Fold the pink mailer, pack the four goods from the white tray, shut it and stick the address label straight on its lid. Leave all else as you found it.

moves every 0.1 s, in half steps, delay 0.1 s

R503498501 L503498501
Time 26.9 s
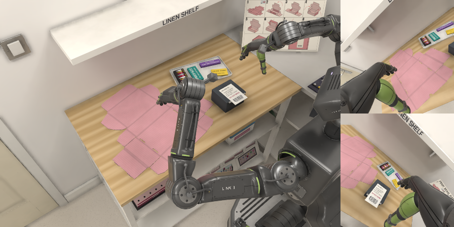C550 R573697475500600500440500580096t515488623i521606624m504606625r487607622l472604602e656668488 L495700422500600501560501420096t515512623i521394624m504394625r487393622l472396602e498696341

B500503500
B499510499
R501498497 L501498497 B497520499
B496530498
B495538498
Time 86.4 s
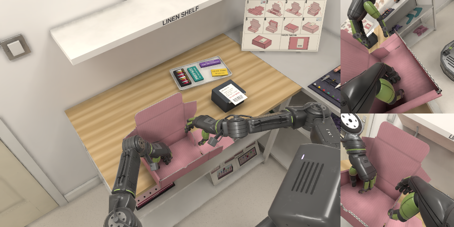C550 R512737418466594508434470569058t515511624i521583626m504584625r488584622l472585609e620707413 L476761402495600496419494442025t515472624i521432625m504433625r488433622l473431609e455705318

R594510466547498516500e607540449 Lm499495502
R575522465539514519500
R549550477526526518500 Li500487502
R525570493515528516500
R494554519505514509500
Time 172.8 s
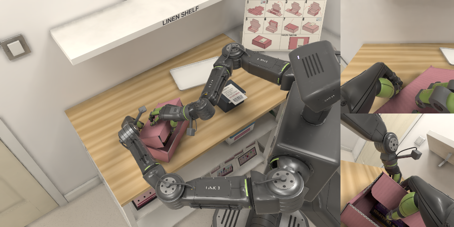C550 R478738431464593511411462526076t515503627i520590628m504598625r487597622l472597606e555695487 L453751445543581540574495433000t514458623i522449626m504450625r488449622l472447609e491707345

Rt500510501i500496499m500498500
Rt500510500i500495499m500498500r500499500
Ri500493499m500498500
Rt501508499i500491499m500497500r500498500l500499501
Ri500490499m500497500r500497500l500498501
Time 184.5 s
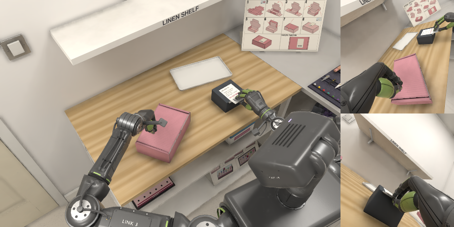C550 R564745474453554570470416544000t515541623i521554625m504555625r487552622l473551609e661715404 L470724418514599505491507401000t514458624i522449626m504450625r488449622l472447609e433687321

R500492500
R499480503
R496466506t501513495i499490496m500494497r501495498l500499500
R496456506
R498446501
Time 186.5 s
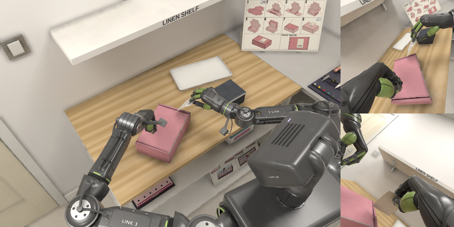C550 R507722451430555546454416530000t515542623i520552625m504552625r488549621l473550609e629715422 L470724418514599505491507401000t514458624i522449626m504450625r488449622l472447609e433687321

R392492464500478500500e405500510 L453520539491484510500
R400492467500480500500e412498506 L456520536493486509500
R438494479500488500500 L474510521496492506500
R481496490 L491500505
hold
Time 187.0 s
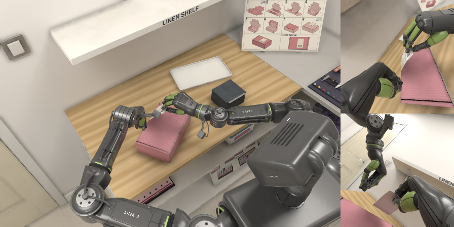C550 R481721442424555534450416522000t515542623i520552625m504552625r488549621l473550609e607715424 L459729426508600500502500400000t514458624i522449626m504450625r488449622l472447609e436687329

L506496498
hold
hold
R503498501 L502500499
hold
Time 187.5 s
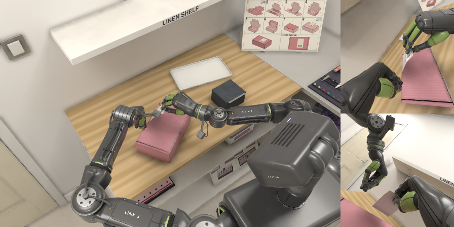C550 R481721442423555534450416522000t515542623i520552625m504552625r488549621l473550609e607715424 L459729426507600500502500400000t514458624i522449626m504450625r488449622l472447609e436687329

R504498500
hold
hold
R502498499
R501510497
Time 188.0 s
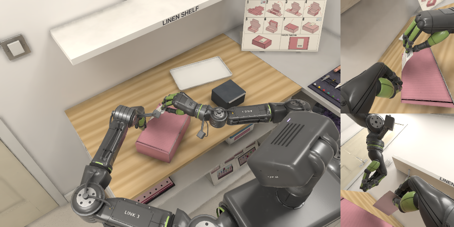C550 R481721442423555534450416522000t515542623i520552625m504552625r488549621l473550609e607715424 L459729426507600500502500400000t514458624i522449626m504450625r488449622l472447609e436687329

R502530493
R502542493
R503538497
R504530499
R503524497
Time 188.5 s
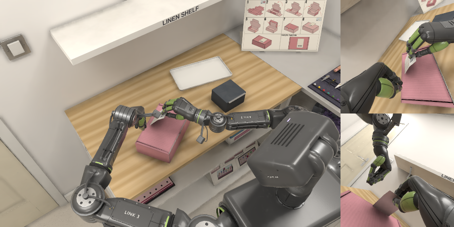C550 R481728442423555534450416522000t515542623i520552625m504552625r488549621l473550609e607722421 L459729426508600500502500400000t514458624i522449626m504450625r488449622l472447609e436687329

R507522495 L511504513
R516522492500498500500 L531516535
R522524491e518518491 L544526554
R523526493e517520489 L549526561
R519532493e513524484 L548526559
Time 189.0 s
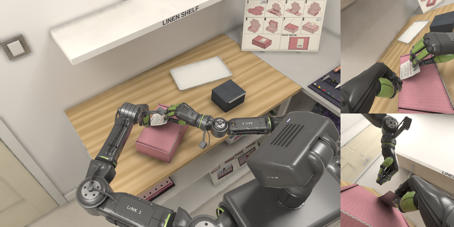C550 R483735440423555533450416521000t515542623i520552625m504552625r488549621l473550609e609728418 L464732433508600500502500400000t514458624i522449626m504450625r488449622l472447609e438688336

R514530492 L547526555
R510524492 L535520542
R507512495 L518508519
L505500502
hold
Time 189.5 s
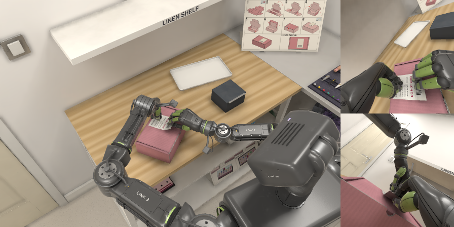C550 R486742439423554533450416521000t515542623i520552625m504552625r488550621l473550609e612734414 L473738446507600500502500400000t514458624i522449626m504450625r488449622l472447609e446691349

hold
hold
hold
R501496497
L501496497
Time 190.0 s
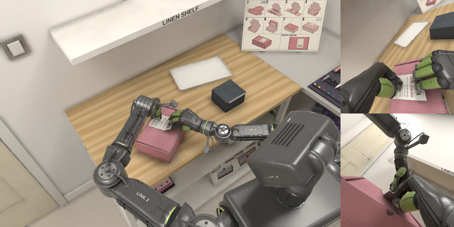C550 R487742439423555533450416521000t515542623i520552625m504552625r488550621l473550609e612734414 L473738446507600500502500400000t514458624i522449626m504450625r488449622l472447609e446691349

Rt499511496r500498499
L502496499
hold
L502500499
L505518496
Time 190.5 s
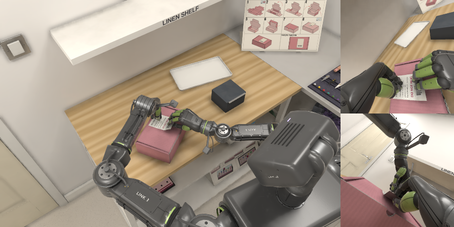C550 R486742439423555533450416521000t515541623i520552625m504552625r488549621l473550609e612734415 L473738446507600500502500400000t514458624i522449626m504450625r488449622l472447609e446691349

L507538495
L507540495
L506530498
L503528497t501494498i499505498m500501500
Lt502486495i499509496m501503499
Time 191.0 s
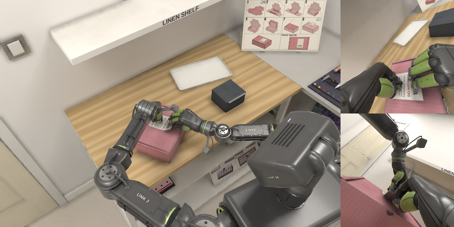C550 R486742439423555534450416521000t514541623i520552625m504552625r488550621l473550609e612734414 L474743446507600501502501400000t514458624i522449626m504451624r488449622l472447609e446694349

L501522497t503479492i498512495m501505498
L501520497t503480492
hold
Rt501512496i500492497m501497499r501497499
hold
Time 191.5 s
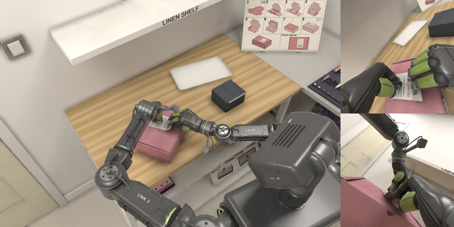C550 R486742439423555533450416521000t514541624i520552625m504552625r488550621l473550609e612734414 L474743446507600501502501400000t514457623i520450625m504452624r488449622l472447609e446694349

hold
R502494499
R502490499 L501518497
R502486499 L501516497
R504484499t500508497i500496498m500498499r500498499
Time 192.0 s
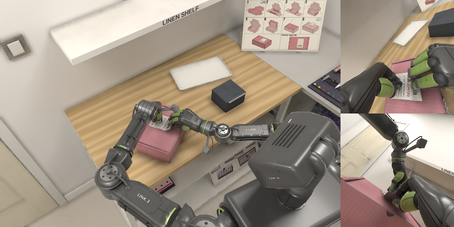C550 R486742439423555533450416521000t515540624i521551625m505552625r488550621l473550609e612733415 L474743446508600501502501400000t514457623i520450625m504452624r488449622l472447609e446694349

Rt500502499i500499500m499500500r500500499
Rt500499499i500503500m500502500r500502500l500502500
Rt500498499i500505500m500505500r500504500l500504500 L500514496
Rt500495499i500510500m501509500r500508500l500509500
Rt501496500r500508500l499511500
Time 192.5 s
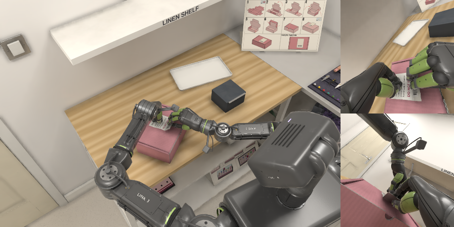C550 R486741439423555533450416521003t514535625i521553625m504553625r488551621l473551609e612732415 L474743446508600501502501400000t514457623i520450625m505452624r488449622l472447609e446694349

Rt501497500m500505501r500509501l500508500
Ri500502501l500506500
Rm499501500r499503501 L500516496
R506498498t500501499
R507498497
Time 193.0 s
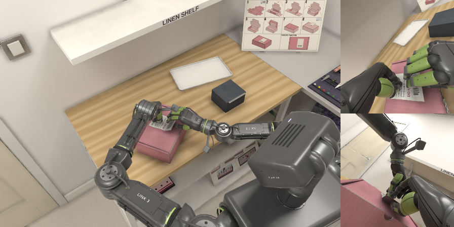C550 R487740439423554534450416521017t515529625i521561626m504561625r488562621l473563609e612732415 L474744446507600501502501400000t514457623i520450625m505452624r488449622l472447609e446694349

R511496496t500502499
R514496492t500503499
R500498500t500504499
Rt500505499 L499516496
hold
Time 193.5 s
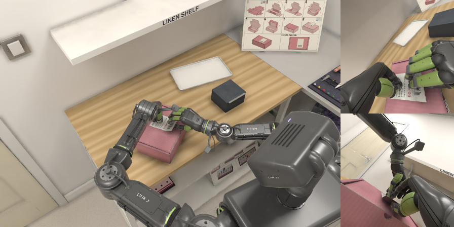C550 R487740439423554534450416521016t515530624i521561626m504561625r487562622l473564609e613733415 L474744446507600501502501400000t514457623i520450625m505452624r488449622l472447609e446694349

hold
hold
hold
R502498499t500499501
R504498499
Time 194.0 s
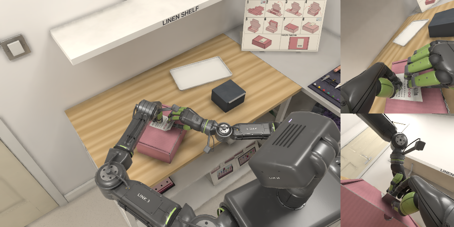C550 R487740439423554533450416521013t515533624i521561626m504561625r487562622l473564609e613732415 L474744446507600501502501400000t514457623i520450625m505452624r488450622l472447609e446694349

R507500497
R509502496t500499500
R509502496
R511500494
R512498493
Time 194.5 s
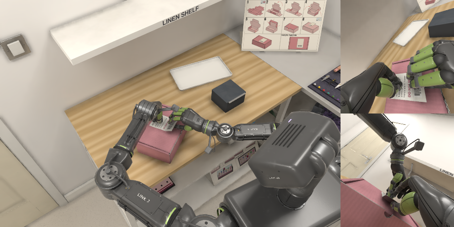C550 R488741438423555534450416521016t516530625i521561626m504561625r487562622l473564609e614733415 L474744446508600501502501400000t514457623i520450625m505452624r488450622l472447609e446694349

R512494493t499502499
R514494492
R514496492
R514496492
R514494492
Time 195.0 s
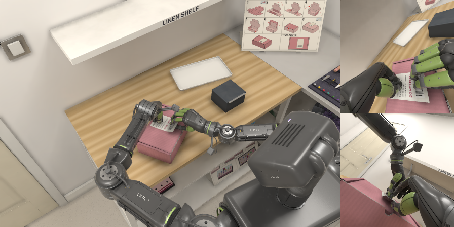C550 R490741437423554534450416521016t515531625i521561626m504561625r487562622l473564609e616733414 L474744446508600501502501400000t514457623i520450625m505452623r488450622l472447609e446694349

R515496494t500501500
hold
hold
hold
R499498498
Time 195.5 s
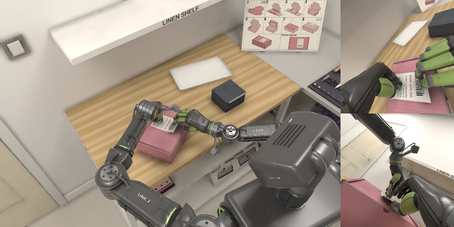C550 R493741436423554534450416521014t515532624i521561626m504561625r487562622l473564609e619733414 L474744446507600501502501400000t514457623i520450625m505452624r488450622l472447609e446694349

R503496497t500494500i500506499m500506500r500506500l500506500
R524486491t500492500i500508499m500508500r500508500l500508500
R549474488i500507500 L500516494
R557462504 L511518489
R554454529e553456514 L524518484
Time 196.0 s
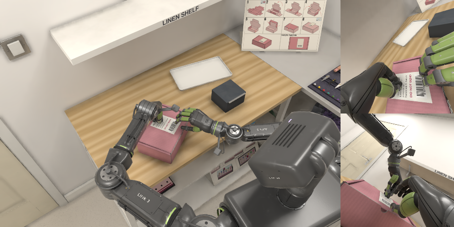C550 R498738435423555534450416521027t515526624i521568625m504568625r487569622l473571609e624731415 L474744446507600501502501400000t514457623i520450625m505452624r488450622l472447609e446694349

R552444557e547446516 L535518480
R548442570e544448513 L536518478
R532460550e524466508 L537520479
R513486517 L537520479
L537518479
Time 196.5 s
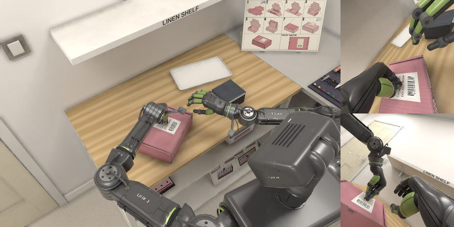C550 R510726447423555533450416521030t515525624i521569625m504569625r487570622l473572609e635719418 L481744443507600502502501400000t513457623i520450625m504452624r488449622l472447609e446694348

L536518478497500499500
R500498500 L536518478
L536518478
L537518479
L535518480
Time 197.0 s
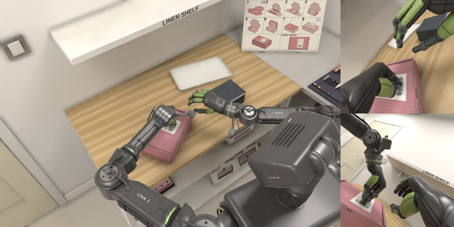C550 R511725448423555533450416521030t515525624i521569625m504569625r487570622l473572609e636719418 L489744439507600502502502400000t513457623i520450625m504452624r488449622l472447609e446695349

L524518484
hold
L508518493
hold
hold
L506480493t504485493i500507497m500501499r500498500l500498500
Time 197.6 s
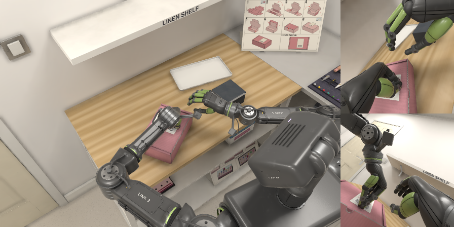C550 R511725448423555533450416521030t515525624i521569625m504569625r487570622l473572609e636719418 L493745437507600502502502400000t513457623i520450625m504452624r488449622l472447609e446695349

L505446492t502498498i501498499m500493501r499491500l499492501e499468503
L498424484t502514501i501488500m500485501r500487500l499488500e490456491
L493432464t501521501i501483500m499480502r500484500l500488500
L485442439t501518502i500488501m500486501l501489499
L480448420i500491500r500493500l501492500
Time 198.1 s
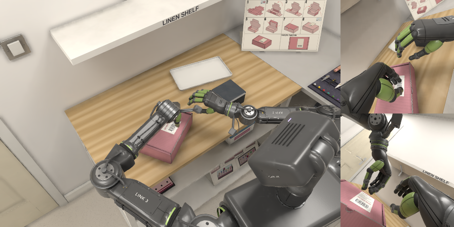C550 R511726448423555533450416521030t515525624i521569625m504569625r487570622l473572609e636719418 L493731432507600500502500400020t515470624i521436626m504434626r488434622l472434610e444688347

L472462397
L471474389r500499500l500498500
L482486424
L495494470
hold
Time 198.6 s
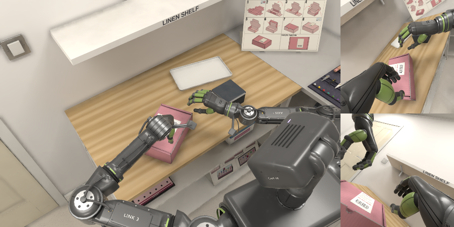C550 R510725447423555533450416521030t515525624i521569625m504569625r487570622l473572609e636719418 L488724409507600501502501400030t515476624i521431626m504431625r488430622l473428609e435685327

hold
hold
hold
hold
hold
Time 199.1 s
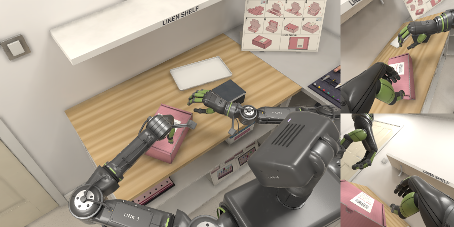C550 R511726448423555533450416521030t515525624i521569625m504569625r487570622l473572609e636719418 L488724409507600500502500400030t515476624i521430626m504431625r488430622l473428609e435685327

L499498498
hold
hold
hold
hold
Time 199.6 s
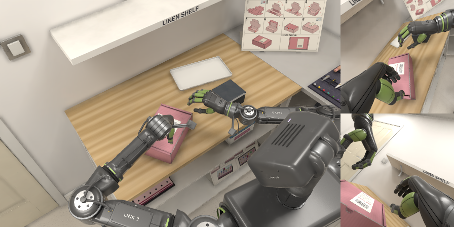C550 R511726448423555533450416521030t515525624i521569625m504569625r487570622l473572609e636719418 L487724409507600500502500400030t515476624i521430626m504431625r488430622l473428609e435685326

hold
hold
hold
hold
hold
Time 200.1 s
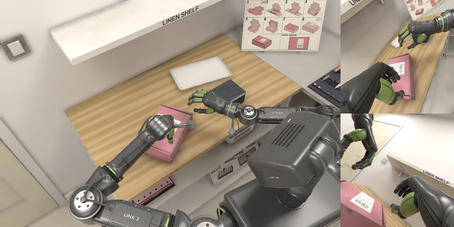C550 R511726448423555533450416521030t515525624i521569625m504569625r487570622l473572609e636719418 L487724409507600500502500400030t515476624i521430626m504431625r488430622l473428609e435685326

done
